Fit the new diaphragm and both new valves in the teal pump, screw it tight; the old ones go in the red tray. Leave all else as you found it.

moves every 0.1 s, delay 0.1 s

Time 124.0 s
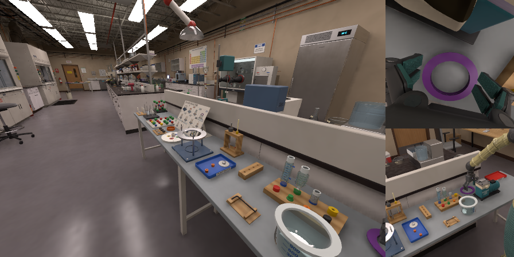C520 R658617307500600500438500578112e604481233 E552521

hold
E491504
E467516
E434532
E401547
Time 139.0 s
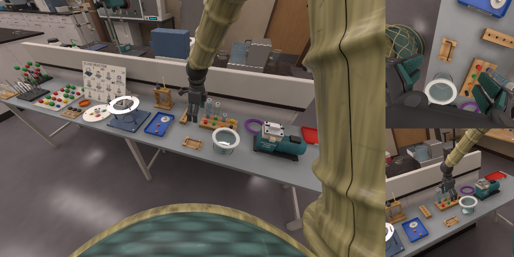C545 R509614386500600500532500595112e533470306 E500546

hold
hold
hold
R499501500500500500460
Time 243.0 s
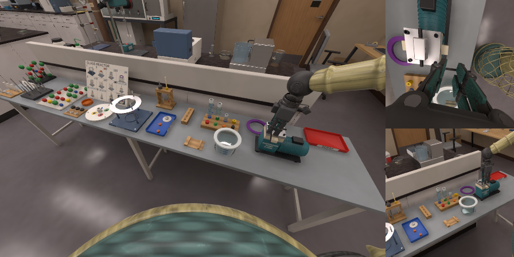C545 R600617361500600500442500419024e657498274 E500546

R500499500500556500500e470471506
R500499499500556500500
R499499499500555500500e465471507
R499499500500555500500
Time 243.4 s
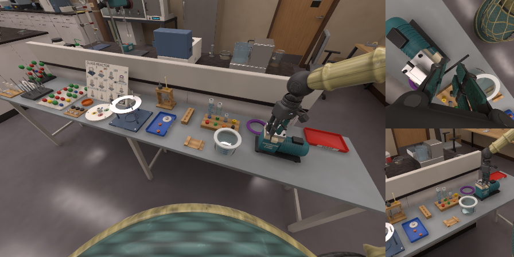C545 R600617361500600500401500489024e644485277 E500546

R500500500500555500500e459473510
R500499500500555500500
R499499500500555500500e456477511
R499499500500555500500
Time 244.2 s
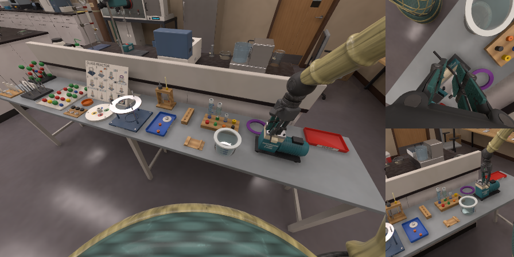C545 R600617361500600500498500600024e605465287 E500546

R500499499500555500500
R499499499500555500500e457495513
R499499500500554500500
R500500500500554500500
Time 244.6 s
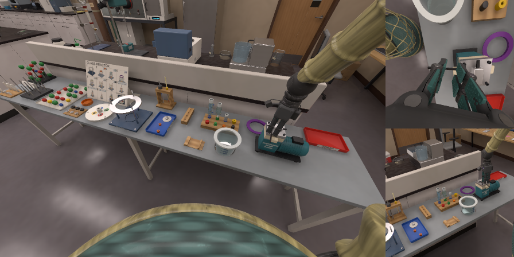C545 R600617361500600500573500569024e586462292 E500546

R500500500500555500500e457502514
R499500500500550500500e454504515
R499500500500541500500e446508517
R499500500500530500500e448511517
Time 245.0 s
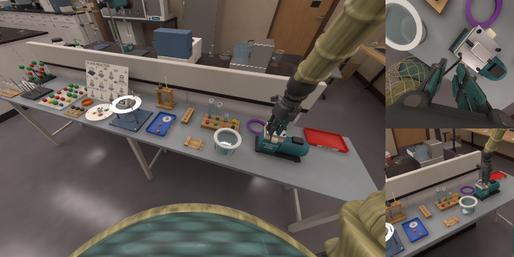C545 R600617361500600500600500496024e567462299 E500546

R499500500500519500500e459510514
R500499500500510500500
hold
hold
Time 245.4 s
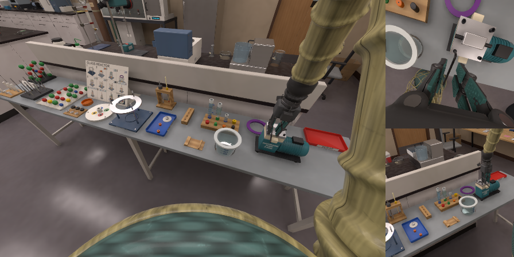C545 R600617361500600500593500464024e550466304 E500546

hold
hold
R499504499500503499500
R499508499500506499500
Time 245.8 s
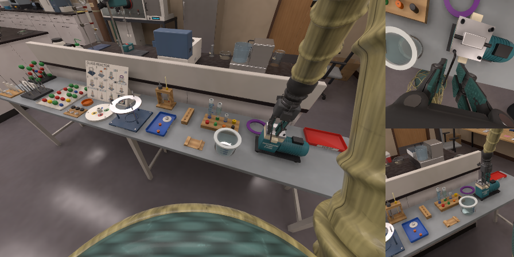C545 R600617362500600500593500463024e550466304 E500546

R498509500
R498507501
R499505501
R499503500500500500476
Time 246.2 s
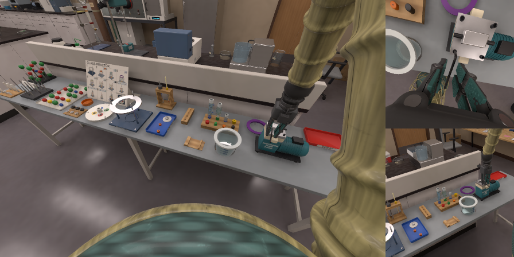C545 R599621361501600500591499459024e548468307 E500546

hold
hold
hold
R501499500499497500500
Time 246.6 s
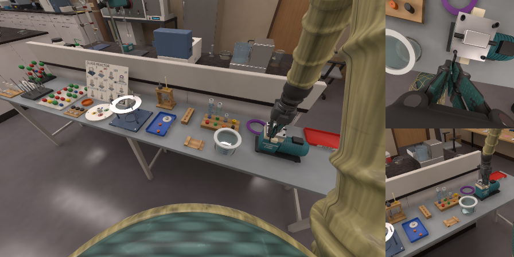C545 R599622362501600500591499459004e549469308 E500546

R508499499496477501500
R516498499493456502500
R519499501495446501500
R519500504499444500500
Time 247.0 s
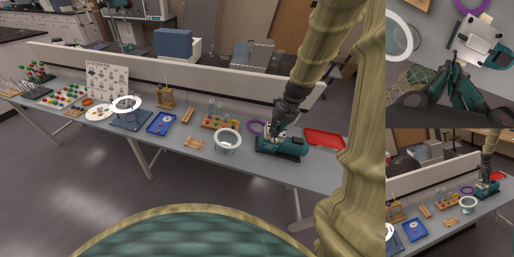C545 R603621361500600494600500490004e556468308 E500546

R517500507501444500500e546495488
R515500511501444500500e546497488
R513500514501444500500e546499488
R509500516501444500500e546501489
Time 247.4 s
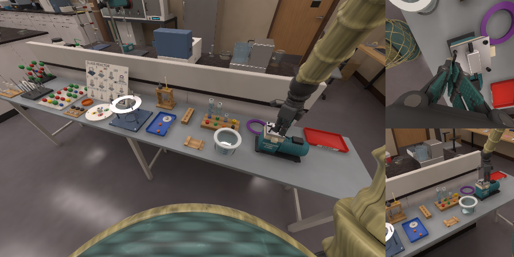C545 R610621364504600494574501567004e574466304 E500546

R505500518501444500500e546503489
R502501518501444501500e547506488
R498501518501444501500e549508488
R494501518501444501500e550511488
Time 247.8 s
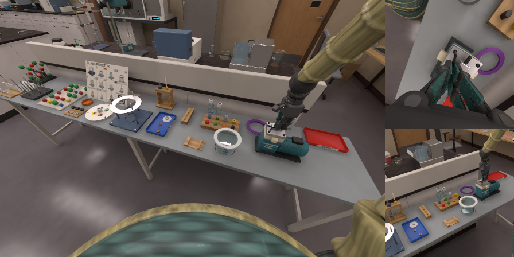C545 R613621371508600499498501600004e593468300 E500546

R490501516500444501500e550514488
R487501514500445501500e551517488
R484501511500445502500
R482501508500444502500
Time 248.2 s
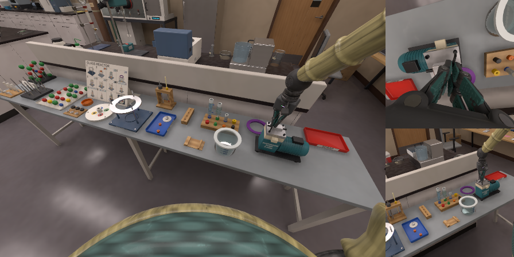C545 R610621378506600504425502566004e612473295 E500546

R481501503500444502500
R481500500500444501500e549529488
R481500496500444501500e548531489
R482501492499444502500e545532490
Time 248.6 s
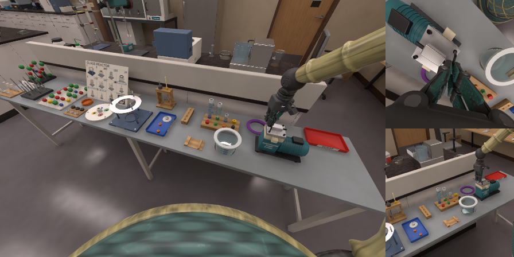C545 R603620380501600507401502488004e632483291 E500546

R484501489499445502500e541532490
R486501486499445501500e537532490
R490500483499445501500e534532489
R493500482499444501500e531531489
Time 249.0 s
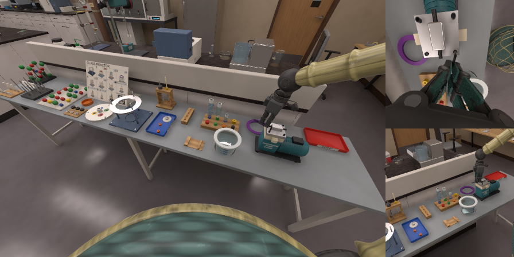C545 R596621376495600504443501418004e648496287 E500546

R497500481499444501500e529530489
R501500481499445500500e526528489
R505501482499446500500e522526489
R508501484499447500500e519524490
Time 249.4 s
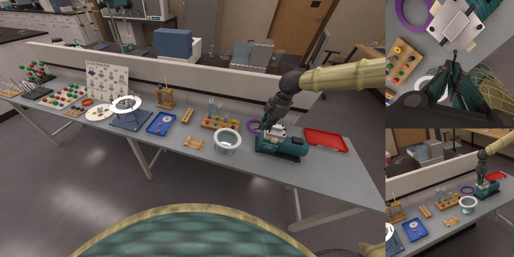C545 R595621368494600499532501405004e663511281 E500546

R511500486499447500500e517522490
R513500489499448499500e515520491
R511500492499459499500e510515494
R507500496499474499518
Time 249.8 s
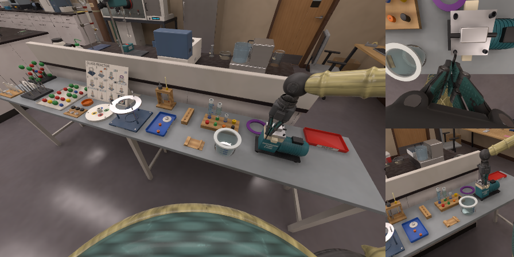C545 R599621363496600495585501448004e669518277 E500546

R503500498499488499500
hold
hold
R499500500500500500500
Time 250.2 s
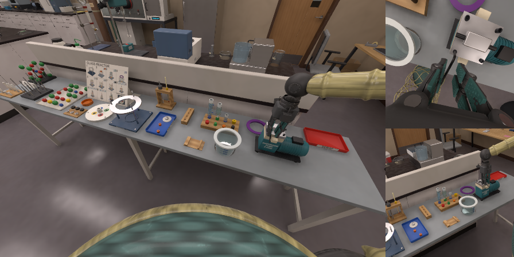C545 R601621362498600493595500470024e670520276 E500546

R500496500
R500491500501501500500
R498490499503509499500
R496492498506521497500
